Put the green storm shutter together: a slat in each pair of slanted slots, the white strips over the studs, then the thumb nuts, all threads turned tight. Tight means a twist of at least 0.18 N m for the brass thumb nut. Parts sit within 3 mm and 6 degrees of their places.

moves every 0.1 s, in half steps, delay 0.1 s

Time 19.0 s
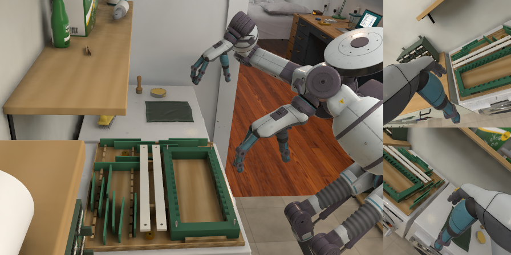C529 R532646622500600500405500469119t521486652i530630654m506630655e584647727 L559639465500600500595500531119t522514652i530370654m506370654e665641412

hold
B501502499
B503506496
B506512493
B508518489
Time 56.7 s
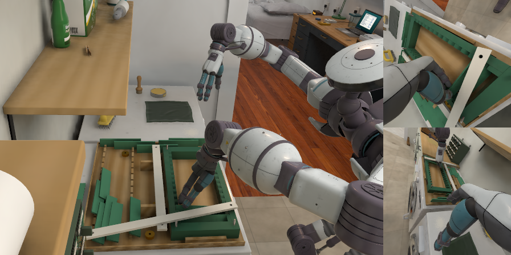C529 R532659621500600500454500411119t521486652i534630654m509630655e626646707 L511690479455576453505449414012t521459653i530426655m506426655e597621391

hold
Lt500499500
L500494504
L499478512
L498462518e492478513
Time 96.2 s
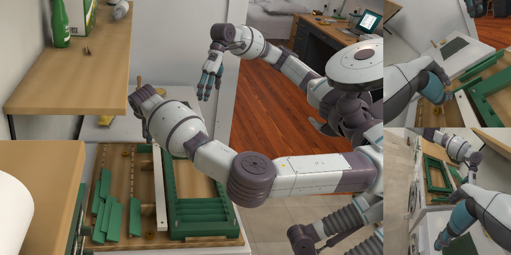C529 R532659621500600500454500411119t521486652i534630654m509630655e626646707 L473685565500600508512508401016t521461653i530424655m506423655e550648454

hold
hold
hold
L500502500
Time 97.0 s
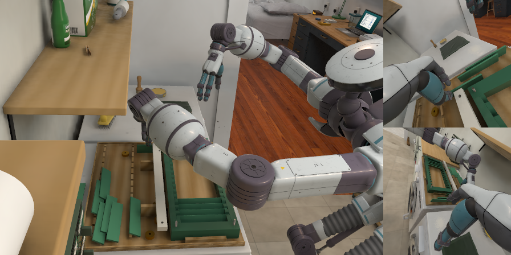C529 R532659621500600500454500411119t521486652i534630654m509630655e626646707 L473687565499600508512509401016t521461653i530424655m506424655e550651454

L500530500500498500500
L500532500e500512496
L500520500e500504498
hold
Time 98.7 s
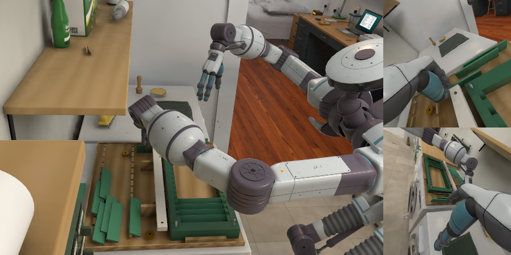C529 R532659621500600500454500411119t521486652i534630654m509630655e626646707 L473694565499600508513508401002t521454653i530432655m506431654e551654453

Li500515494m500508497
L500496500
L500476500
L500450498m501508496
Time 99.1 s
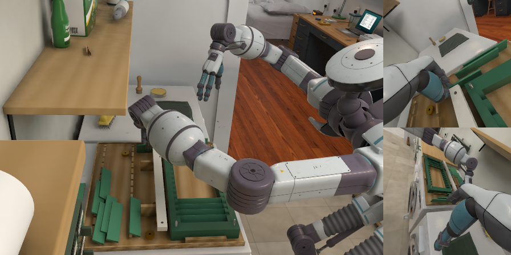C529 R532659621500600500454500411119t521486652i534630654m509630655e626646707 L473693565499600508513508401000t521453652i530433654m505432654e551654453

L503424494
L510416485498500500500e503452490
L527440459488500499500e512448467
L542472433480502498500e518456450
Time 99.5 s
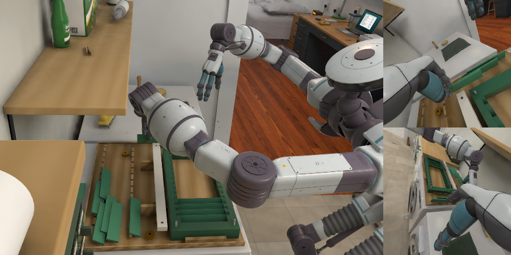C529 R532659621500600500454500411119t521486652i534630654m509630655e626646707 L474679563499600508513508401000t521453652i531433654m506432654e551647453

L550492419478502497500e524466438
L552496418478500497500e526468437
L552500418478500495500e528474439
L552498418478502495500e529470443
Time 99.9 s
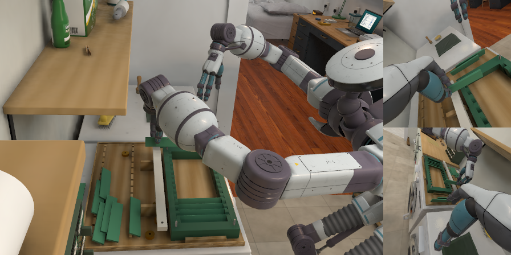C529 R532659621500600500454500411119t521486652i534630654m509630655e626646707 L484675547499600493513493401000t521453652i531433654m506432654e556638440

L554500418476502497500
L554498418476500497500
L554502418476500495500
L552500418478502495500e534476450
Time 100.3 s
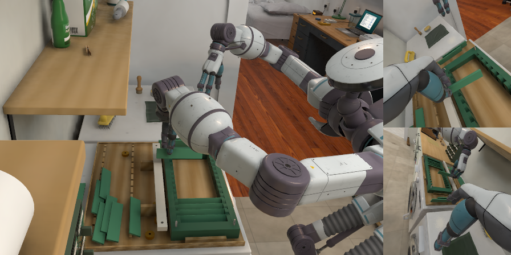C529 R532659621500600500454500411119t521486652i534630654m509630655e626646707 L496675528501597476512476404000t521453652i531433654m506432654e562633427

L550502417478502497500e536476450
L548504421478500497500e534478456
L538518438478500495500
L525530457482500496500
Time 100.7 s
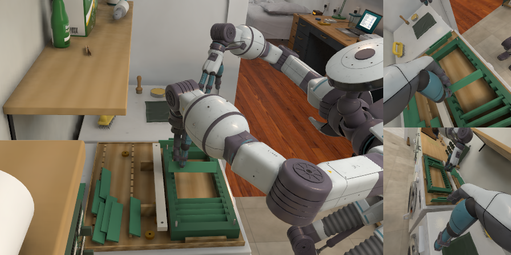C529 R532659621500600500454500411119t521486652i534630654m509630655e626646707 L507675510502592461511461408000t521453652i531433654m506432654e570628416

L513538475486500498500
L506538487488500499500
L501526494
hold
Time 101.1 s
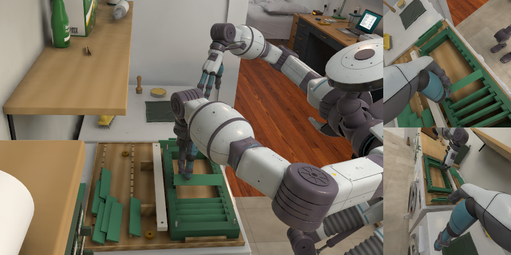C529 R532659621500600500454500411119t521486652i534630654m509630655e626646707 L511682503503587451511451413000t521453652i531433654m506432654e571629414

L500500500
hold
hold
hold
L500504500498500504500
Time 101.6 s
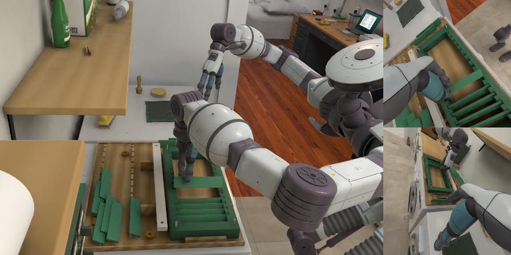C529 R532659621500600500454500411119t521486652i534630654m509630655e626646707 L511683502503587451510451414000t521453652i531433654m506432654e571629414

L502508498493500505500
L502510496496502503500
L501510494
L503510494e505496495
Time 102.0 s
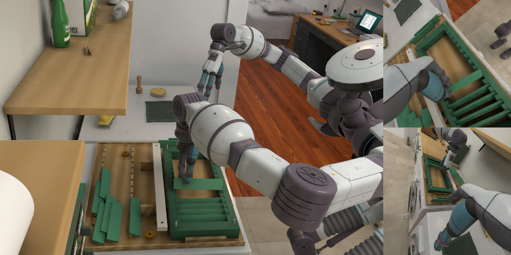C529 R532659621500600500454500411119t521486652i534630654m509630655e626646707 L511685502500586448511449415000t521453652i531433654m506432654e571629414

L505508495e505498495
L503508492500498498500e502502496
L501512490500496496500
L500520486501496494500
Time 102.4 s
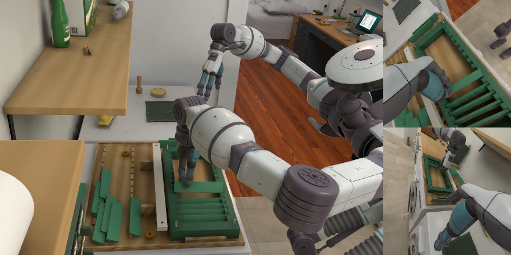C529 R532659621500600500454500411119t521486652i534630654m509630655e626646707 L511687500502586448511449415000t521453652i531433654m506432654e572629413

L500526480
L503528478500498498500
L502524482
L501516490
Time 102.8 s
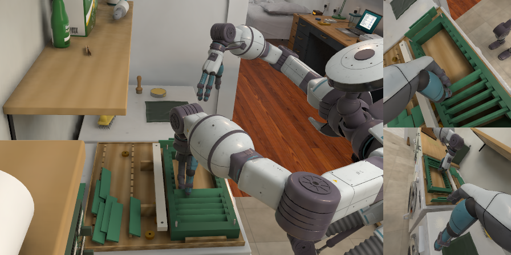C529 R532659621500600500454500411119t521486652i534630654m509630655e626646707 L512692496505586449512449415000t521453652i531433654m506432654e573632411

hold
hold
hold
R497500522 Lt501489496i499507497m500504498
R495500542 L500496502t501500500i500501500m500501500
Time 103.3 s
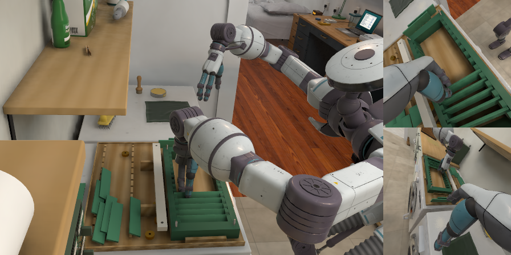C529 R532659621500600500454500411119t521486652i534630654m509630655e626646707 L512694496505586449512449415000t521453652i531433654m506432654e574634410

R496500548 L499478512t500501500i500499500m500499500
R497500542 L499456522502500500500
R499500524 L500438530510500501500t500500499i500499500m500499500e499472508
L503432539518500502500t500500499i500499500m500499500
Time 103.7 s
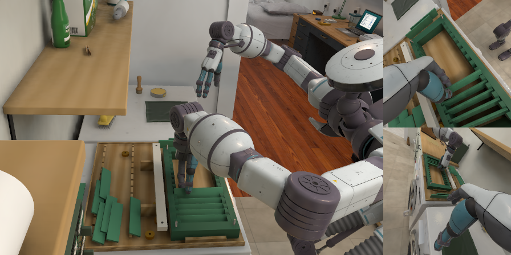C529 R531659630500600500453500411119t521486652i534630654m509630655e630646708 L512689498505586449512449415004t521456653i531431655m506431654e573632411

L510456564520500502500t500504500i500495500m500494500
L517488589520502500500t500506501i500492500m500494500
L518502603520502500500i499494500e474514531
L517502605520500500500t500502500e476508531
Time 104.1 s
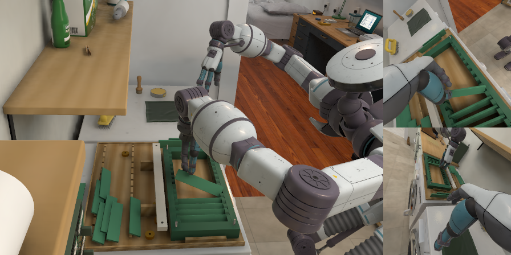C529 R531659630500600500454500411119t521486652i534630654m509630655e631645708 L514680512503592462512462408011t521458653i531427655m506426654e571630414

L520500603522500503500m500499500e476510533
L522502601522500503500t500499500e476516533
L520502603522500503500e473520539
L519504605522500503500e473526539
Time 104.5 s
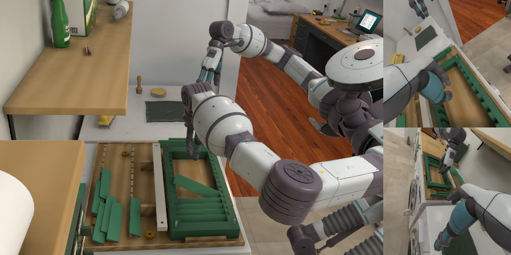C529 R531659631500600500454500411119t521486652i534630654m509630655e631645708 L518680535502597476512476404016t521460653i530424655m506424654e565632422

L517504605522500503500e475522539
L520504603522502501500e475522543
L520502603522502501500e474524547
R500500500 L520504601522500503500e476524545
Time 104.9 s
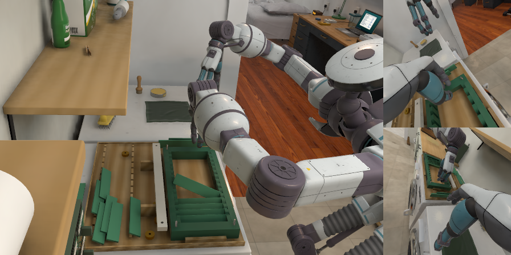C529 R531659631500600500454500411119t521486652i534630654m509630655e631645708 L522680559501600491512491401016t521460653i530424655m506424654e559636432

L518508597522500503500e479526544
L517514589520500502500e481530540
L511526560514500502500e486532529
L507536529e495528511
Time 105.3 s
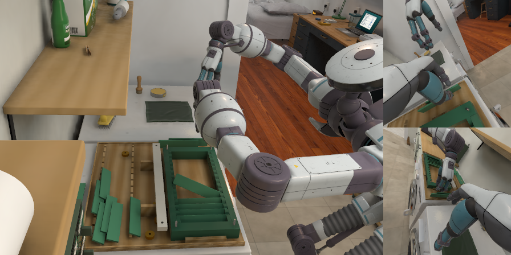C529 R531659631500600500454500411119t521486652i534630654m509630655e631646708 L526682580500600505512505401016t521460653i530424655m506424654e554641442

L501528508e500514500
Le500506498
L500502500
hold
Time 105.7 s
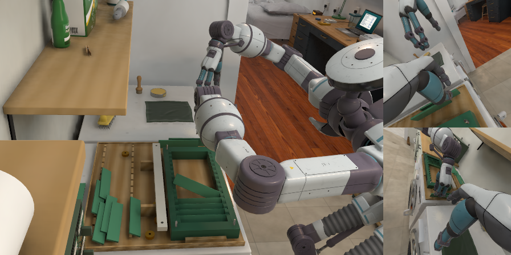C529 R531659631500600500454500411119t521486652i534630654m509630655e631645708 L526687584500600508512508401016t521460653i530424655m506424654e554645444

hold
hold
L500510498502500502500
L502522498
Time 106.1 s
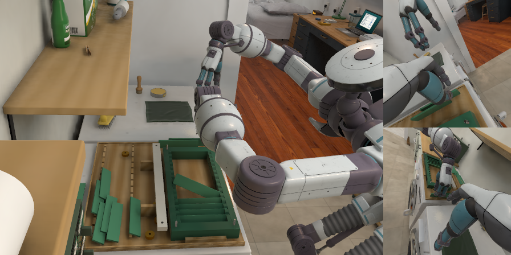C529 R531659631500600500454500411119t521486652i534630654m509630655e631646708 L526687584500600508512508401016t521460653i530424655m506424654e554645444

L502530498
L500530500
L498520500
L500508500
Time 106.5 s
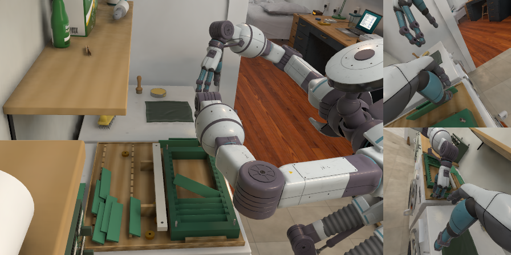C529 R531659631500600500454500411119t521486652i534630654m509630655e631646708 L527693584499600509512509401016t521460653i530424655m506424654e554649443

hold
hold
Lt500499500i500502500m500501500
Lt500496500i500505500m500505500
hold
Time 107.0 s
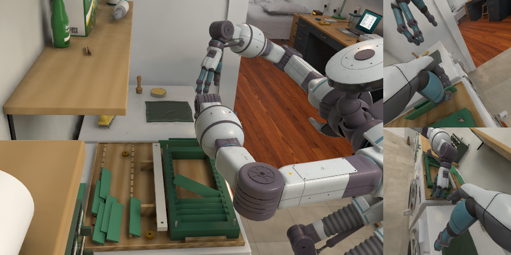C529 R531659631500600500454500411119t521486652i534630654m509630655e631646708 L527694584499600509512509401015t521460653i530424655m506424654e554649443

Lt500496500i500505500m500505500
Lt500496500i500505500m500505500
Lt500496500i500505500m500505500
Lt500499500i500506500m500505500
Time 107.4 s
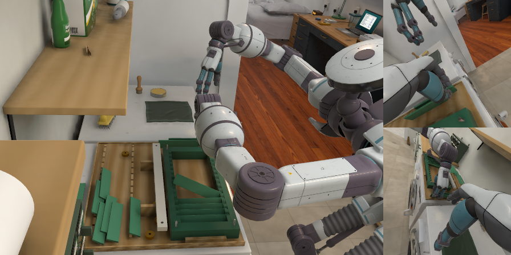C529 R531659631500600500454500411119t521486652i534630654m509630655e631646708 L527694584499600509512509401005t522455653i530430655m506430655e554649443

Lt500495498i500503498m500501499
Lt501486495i500508496m500503497
Lt503476491i499512494m500505496
Lt503476491i499514494m501507497
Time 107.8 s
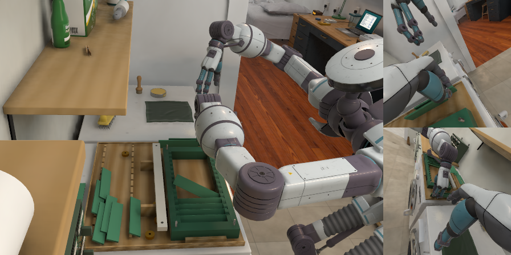C529 R531659631500600500454500411119t521486652i534630654m509630655e631646708 L527694584499600509512509401002t521454653i530432654m506432654e554649443

Li499515494m501507497
hold
hold
hold
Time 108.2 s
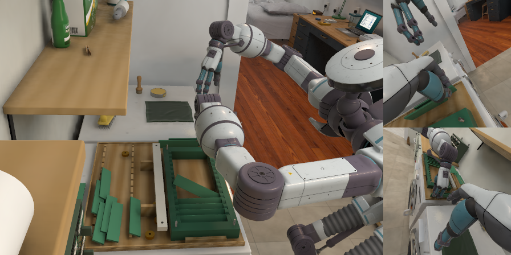C529 R531659631500600500454500411119t521486652i534630654m509630655e631646708 L527694584499600509512509401000t521453652i529432654m506432654e554649443

L508500501
L516498502e500492500
L520498502e500490500
L518500502e502494496
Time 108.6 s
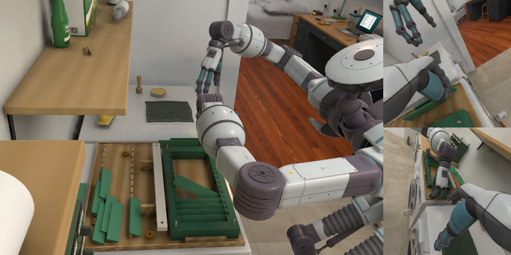C529 R531659631500600500454500411119t521486652i534630654m509630655e631646708 L529693584499600509512509401000t521453652i529432654m506432654e554649443

L510502501
hold
hold
hold
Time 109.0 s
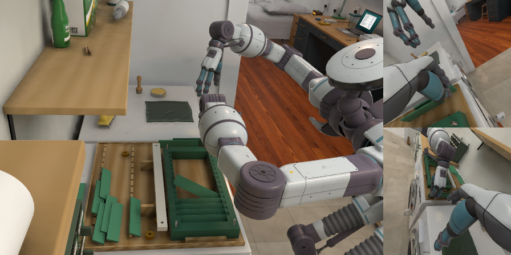C529 R531659631500600500454500411119t521486652i534630654m509630655e631645708 L531694584498600509512509401000t521453652i529432654m506432654e554648442

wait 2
Lt501489496i500508497m500504498
Lt501500500i500501500m500501500
Lt500501500i500499500m500499500
hold
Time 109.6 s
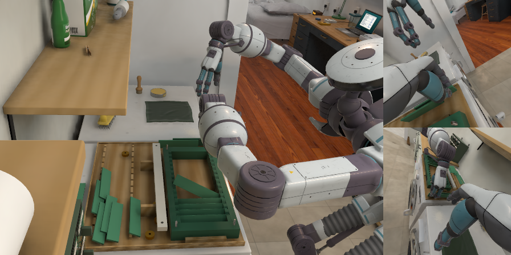C529 R531659631500600500454500411119t521486652i534630654m509630655e631645708 L531694584499600509512509401002t522455653i529432655m506431654e554648442

Lt500500499i500499500m500498500
Li500499500
Lt500504500i500495500m500495500
Lt500506501i500493500m500495500
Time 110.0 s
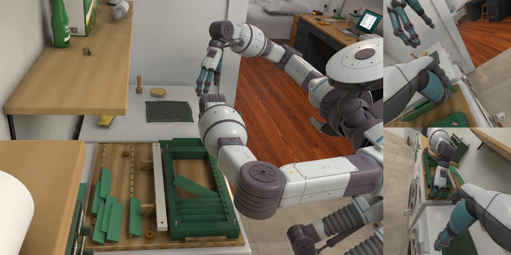C529 R531659631500600500454500411119t521486652i534630654m509630655e631645708 L531694584499600509512509401005t522455652i529430655m506429654e554648442

Lm500495500
Lt500502500i500497500
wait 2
Li501500500
hold
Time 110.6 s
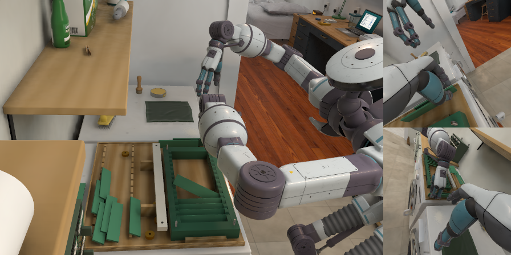C529 R531659631500600500454500411119t521486652i534630654m509630655e631645708 L531694584499600509512509401016t522460653i530424655m506424654e554648442

hold
L490500499t500500501
L480500496
L476502495
L478502495
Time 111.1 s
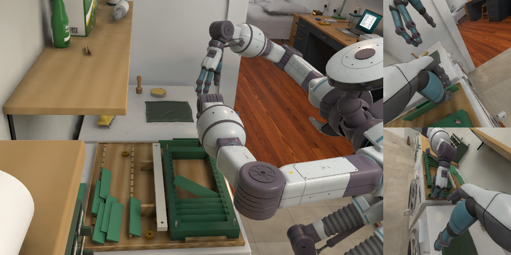C529 R531659631500600500454500411119t521486652i534630654m509630655e631645708 L528694584499600509512509401016t521460653i530424655m506424654e554648442

L488500499
hold
hold
hold
Lt500495500i500503500m500503500
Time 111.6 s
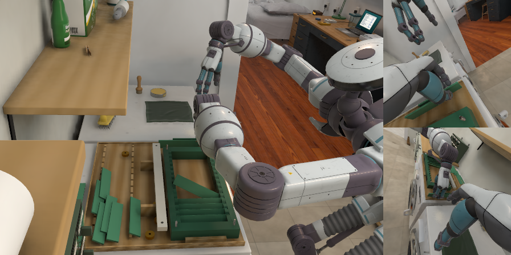C529 R531659631500600500454500411119t521486652i534630654m509630655e631645708 L526694584499600509512509401016t521460654i530424655m506424654e554649443

Lt500494500i500505500m500505500
Lt500494500
Lt500494500i500505500m500505500
Lt500495500i500505500m500505500
